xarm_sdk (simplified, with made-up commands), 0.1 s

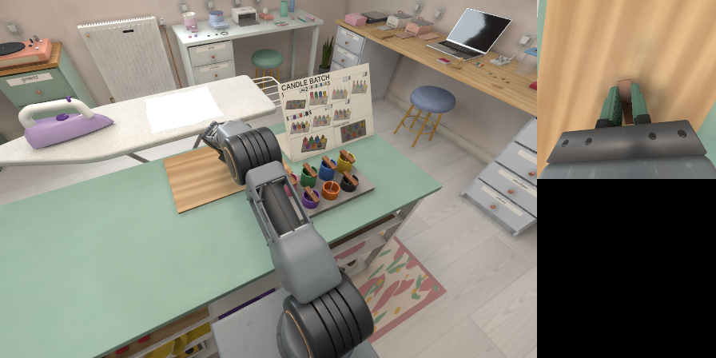R 684 -67 35, 22 -42 -88, -88 -47 1, 17. Base. Head -26 48. Camera 12 132 687, 60 -29 -74, -44 -90 0
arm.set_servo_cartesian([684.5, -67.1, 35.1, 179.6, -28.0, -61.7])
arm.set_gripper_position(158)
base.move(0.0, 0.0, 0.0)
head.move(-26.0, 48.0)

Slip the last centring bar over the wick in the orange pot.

arm.set_servo_cartesian([671.2, -76.8, 68.0, 179.6, -28.0, -66.7])
arm.set_gripper_position(77)
base.move(0.0, -0.1, 0.0)
